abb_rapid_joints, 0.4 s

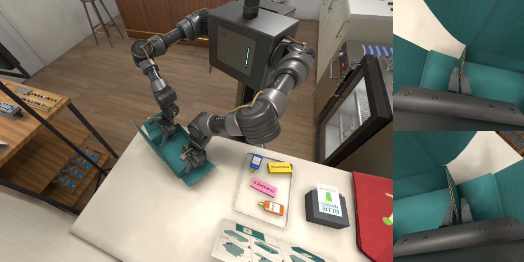R joints 89 8 -117 93 -62 -28 -2, 577 -83 24, 43 -2 -90, -5 -100 0, 12. L joints 97 18 -126 102 -49 -28 -14, 596 156 51, 48 -3 -88, -6 -100 0, 2. Torso joints 751. Base. Camera 754 509 852, -34 -49 -80, -75 65 -8
T_ROB_R: MoveAbsJ [89.0,7.6,-116.9,93.4,-62.3,-27.9,-1.7], vmax, fine, tool0;
T_ROB_R: g_MoveTo 12.2;
T_ROB_L: MoveAbsJ [96.9,18.4,-126.1,101.8,-48.9,-27.8,-13.7], vmax, fine, tool0;
T_ROB_L: g_MoveTo 2.0;
Set_torso [751.1];
Set_base [0.0,0.0,0.0];

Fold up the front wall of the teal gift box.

T_ROB_R: MoveAbsJ [87.9,7.5,-118.0,93.2,-61.3,-30.4,-1.8], vmax, fine, tool0;
T_ROB_L: MoveAbsJ [91.6,20.1,-125.0,105.5,-47.5,-43.2,-14.2], vmax, fine, tool0;
T_ROB_L: g_MoveTo 0.2;
Set_torso [752.3];
Set_base [0.2,0.0,0.0];
